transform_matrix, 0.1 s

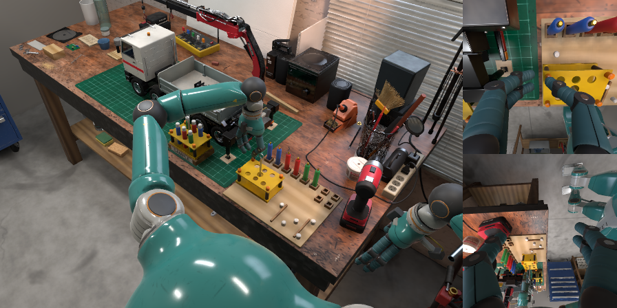R 360 -191 989, 4 33 -94, -99 12 0, 110, tips 0 -64 146, 12 63 147, -12 63 147. L 536 268 914, 0 0 -100, -20 -98 0, 16, tips 0 17 146, 12 -16 146, -12 -16 146. Base. Camera -227 -184 1735, 60 41 -69, 57 -82 0
right matrix: -0.116 -0.992 0.042 0.360 -0.936 0.124 0.330 -0.191 -0.333 -0.001 -0.943 0.989; gripper: 0.110; thumb: 0.000 -0.064 0.146; index: 0.012 0.063 0.147; middle: -0.012 0.063 0.147
left matrix: 0.980 -0.201 -0.003 0.536 -0.201 -0.980 0.001 0.268 -0.003 -0.001 -1.000 0.914; gripper: 0.016; thumb: 0.000 0.017 0.146; index: 0.012 -0.016 0.146; middle: -0.012 -0.016 0.146
base: 0.000 0.000 0.000

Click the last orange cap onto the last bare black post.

right matrix: -0.116 -0.992 0.042 0.361 -0.936 0.124 0.330 -0.191 -0.333 -0.001 -0.943 0.990
left matrix: 0.979 -0.201 -0.003 0.536 -0.201 -0.979 0.002 0.272 -0.003 -0.001 -1.000 0.909
